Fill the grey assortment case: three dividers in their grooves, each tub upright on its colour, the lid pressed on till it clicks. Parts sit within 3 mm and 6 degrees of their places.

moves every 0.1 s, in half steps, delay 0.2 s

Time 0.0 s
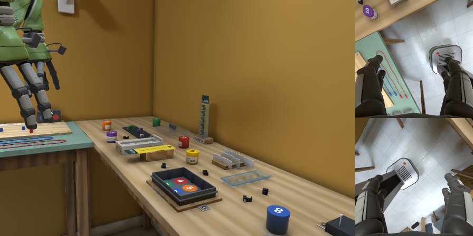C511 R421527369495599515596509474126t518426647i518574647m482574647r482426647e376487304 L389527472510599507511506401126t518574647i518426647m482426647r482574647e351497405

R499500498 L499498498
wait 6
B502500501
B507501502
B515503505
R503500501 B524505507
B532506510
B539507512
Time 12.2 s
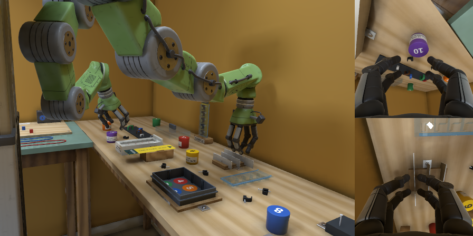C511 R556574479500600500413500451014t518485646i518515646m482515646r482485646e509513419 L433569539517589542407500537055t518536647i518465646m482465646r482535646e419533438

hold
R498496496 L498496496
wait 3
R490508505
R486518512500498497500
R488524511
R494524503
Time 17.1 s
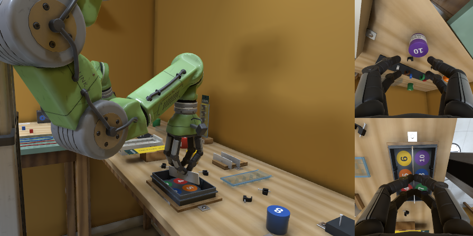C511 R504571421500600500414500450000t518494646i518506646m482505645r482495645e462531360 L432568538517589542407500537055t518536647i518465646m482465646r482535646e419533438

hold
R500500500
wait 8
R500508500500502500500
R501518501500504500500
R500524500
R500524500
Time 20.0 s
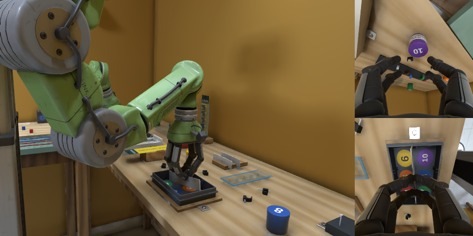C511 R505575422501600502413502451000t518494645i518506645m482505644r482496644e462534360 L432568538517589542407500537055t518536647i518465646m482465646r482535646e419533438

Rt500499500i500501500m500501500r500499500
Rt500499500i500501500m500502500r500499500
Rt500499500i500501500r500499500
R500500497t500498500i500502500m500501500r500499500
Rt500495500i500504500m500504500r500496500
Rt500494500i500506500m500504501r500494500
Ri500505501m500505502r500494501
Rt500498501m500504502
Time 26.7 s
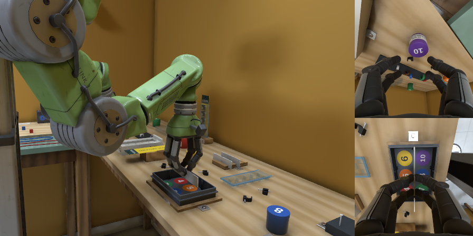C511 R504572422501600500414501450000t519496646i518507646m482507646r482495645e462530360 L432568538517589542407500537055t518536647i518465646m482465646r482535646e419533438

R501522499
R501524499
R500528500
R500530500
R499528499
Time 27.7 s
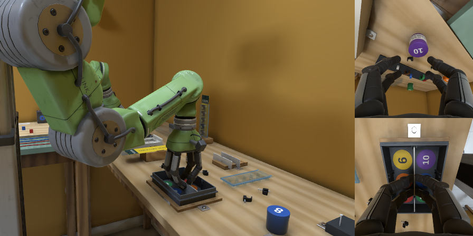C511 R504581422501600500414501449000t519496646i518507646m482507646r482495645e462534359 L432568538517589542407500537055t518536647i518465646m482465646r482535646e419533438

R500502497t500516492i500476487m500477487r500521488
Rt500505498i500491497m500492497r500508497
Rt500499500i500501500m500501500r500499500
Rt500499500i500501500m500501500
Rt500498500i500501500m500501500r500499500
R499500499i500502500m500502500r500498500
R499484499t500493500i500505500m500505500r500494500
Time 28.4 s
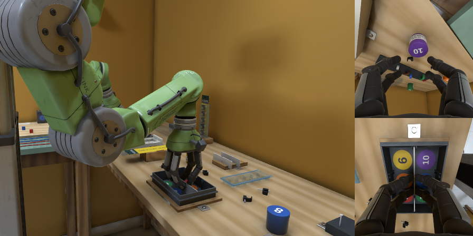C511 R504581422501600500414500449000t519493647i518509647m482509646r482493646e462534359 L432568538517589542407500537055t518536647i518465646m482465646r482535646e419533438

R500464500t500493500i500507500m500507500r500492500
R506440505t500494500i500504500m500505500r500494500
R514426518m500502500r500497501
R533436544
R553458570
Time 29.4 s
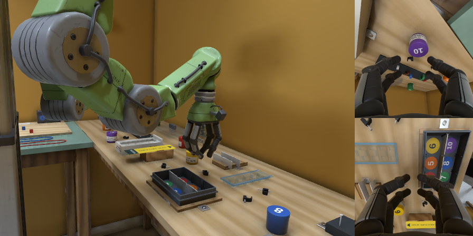C511 R521566444500600499414499449014t519485647i518515647m482515646r482485647e479525384 L433569539517589542407500537055t518536647i518465646m482465646r482535646e419533438

R571502589
R570502590e559466581 Le500502500
R567506587504502498500
R559516578
R550526564
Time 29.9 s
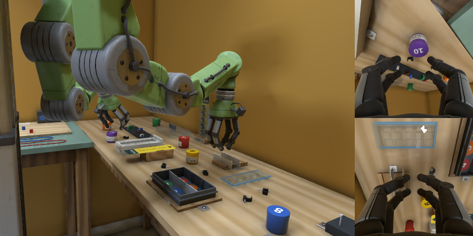C511 R538566464499600498414498449014t519485647i518515647m482515646r482485647e493520402 L433569539517589542407500537055t518536647i518465646m482465646r482535646e419533438

R533530541
R515530519
R503522506
R500512500
hold
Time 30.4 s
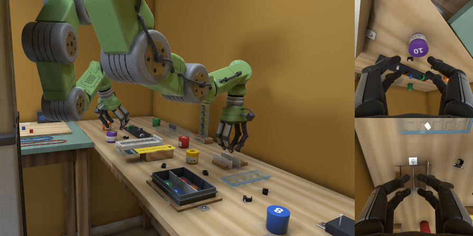C511 R547573477500600499413499450014t519485647i518515647m482515646r482485647e502515415 L433569539517589542407500537055t518536647i518465646m482465646r482535646e419533438

hold
hold
R497512497
R497524497
R497530497
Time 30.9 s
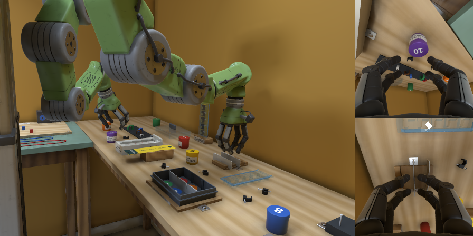C511 R547574477500600500413500450014t519485647i518515647m482515646r482485647e502515414 L433569539517589542407500537055t518536647i518465646m482465646r482535646e419534438

R499524499
R499514499
hold
hold
hold
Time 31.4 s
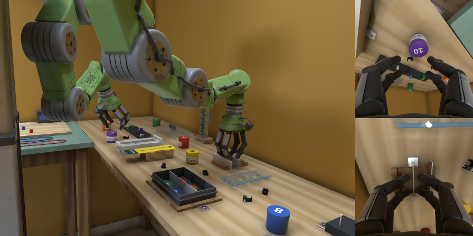C511 R547580477500600500413500450014t519485647i518515647m482515646r482485647e502517414 L433569539517589542407500537055t518536647i518465646m482465646r482535646e419534438

hold
hold
R498498496
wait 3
R500500497t500505500i500495500m500496500r500506500
hold
Rt500505500i500495500m500496500r500506500
Rt500505500i500495500m500496500r500506500
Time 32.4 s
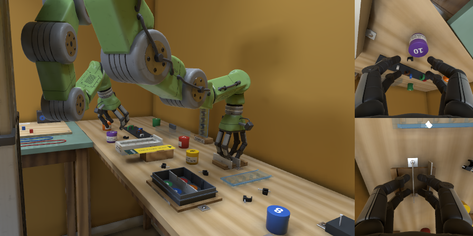C511 R547580476500600500413500450010t519488647i518513647m482513646r482488647e501517414 L432569539517589542407500537055t518536647i518465646m482465646r482535646e419534438

Rt500505500i500495500m500496500r500506500
R499500499t500505500i500495500m500496500
Rt500500499i500500499m500495500r500501499
Rt500508496i500487494m500489495r500513494
Rt500516491i500476487m500478488r500524486
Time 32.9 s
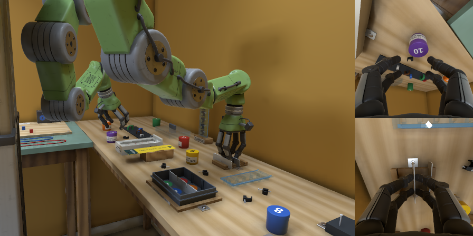C511 R547580477500600500413500450000t519494647i518509648m482509647r482494648e502517414 L432569539517589542407500537055t518536647i518465646m482465646r482535646e419533438

R500496497t500523487i500468480m500470480r500533478
R500480497t500522487i500470481m500471482r500532479
R498462496m500472482
R493440493500504500500
R487430485500512500500
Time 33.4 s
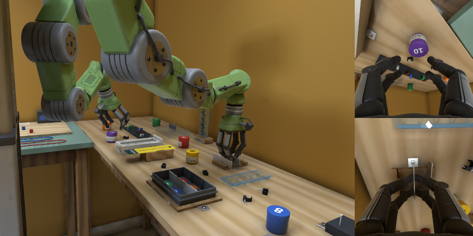C511 R547578476500600500413500450000t519495646i518507646m482507646r482495646e501517414 L433569539517589542407500537055t518536647i518465646m482465646r482535646e419534438

R476444473500522500500
R465468461499532501500
R460488455499538501500
R458496454499540501500
R458502454499540501500
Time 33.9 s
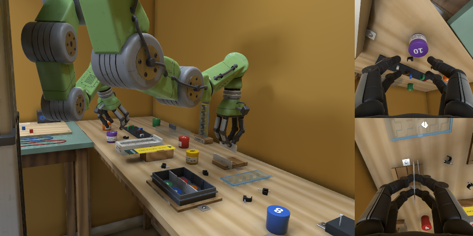C511 R541565471500600500406500466000t519495646i518507646m482507646r482495646e496518408 L432569539517589542407500537055t518536647i518465646m482465646r482535646e419534438

R460502455499540501500
R460502455499540501500
R460500455499538501500
R460500455499538501500
R460500455499540501500
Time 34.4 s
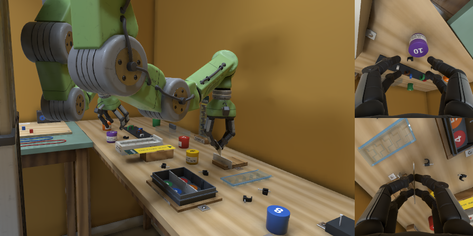C511 R531566460500600500400500501000t519495646i518507646m482507646r482495646e488524397 L433569539517589542407500537055t518536647i518465646m482465646r482535646e419534438

R460502455497540500500
R460502455499538499500
R460500458500538500500
R461500457499538501500
R460500455499538501500
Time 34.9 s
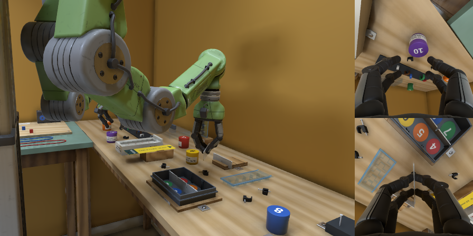C511 R522566450501600500405501531000t519495646i518507646m482507646r482495646e481528389 L433569539517589542407500537055t518536647i518465646m482465646r482535646e419534438

R460502455499538501500
R458500457499540501500
R460500455499540501500
R460502455500538500500
R461504457500536500500
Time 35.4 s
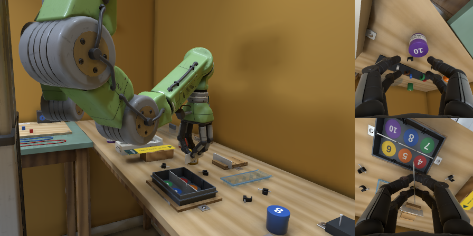C511 R510566438500600500424500565000t519495646i518507646m482507646r482495646e472531375 L433569539517589542407500537055t518536647i518465646m482465646r482535646e419534438

R464508462497534500500
R470512468499530501500
R478520477499522501500
R487524485499512501500
R494518492
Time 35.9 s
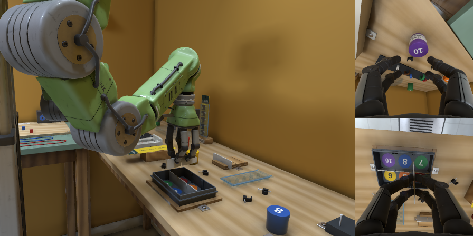C511 R502568428501600500447500584000t519495646i518507646m482507646r482495646e466534366 L432568538517589542407500537055t518536647i518465646m482465646r482535646e419534438

R498508496500502500500
R500500500
hold
hold
R499500499
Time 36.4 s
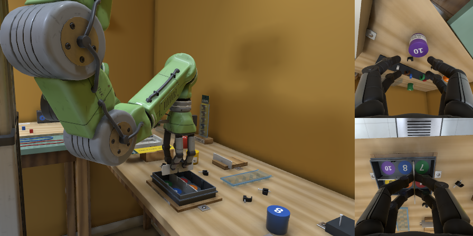C511 R501571427500600499450501587000t519495646i518507646m482507646r482495646e466535365 L432568538517589542407500537055t518536647i518465646m482465646r482535646e419534438

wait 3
R500504497503500503500
R501508496506500503500
R501512496507500504500
R501514496506500503500e492510490
R500518497t500520488m500471481r500531480e494504492
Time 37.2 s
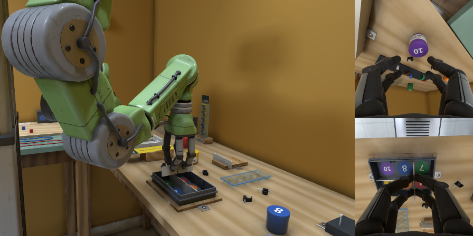C511 R501572427499600502450498586000t519495646i518507646m482507646r482495646e465537364 L432569538517589542407500537055t518536647i518465646m482465646r482535646e419534438

R500522497e494502492
R499528499e495504493
R499530499
R500528500
R501520499
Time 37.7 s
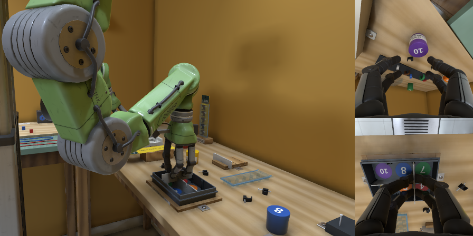C511 R501578427498600503450496586000t519495646i518507646m482507646r482495646e464538362 L432569538517589542407500537055t518536647i518465646m482465646r482535646e419534438

R501512499
hold
hold
hold
Rt500516492i500477487m500477487r500524487
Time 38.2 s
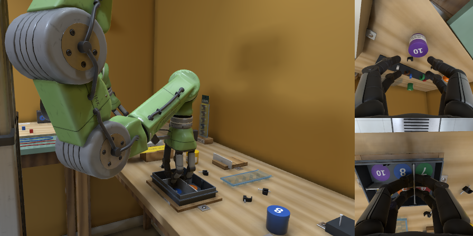C511 R501581427498600504450496586000t519495646i518507646m482507646r482495646e464540361 L432568538517589542407500537055t518536647i518465646m482465646r482535646e419534438

R499502499t500505497i500492496m500492496r500509496
Rt500499500i500501500m500501500r500499500
Rt500499500r500499500
Rt500498500i500501500m500501500r500498500
R501498499t500498500i500502500m500502500r500498500
R501482499t500494500i500505500m500505500r500493500
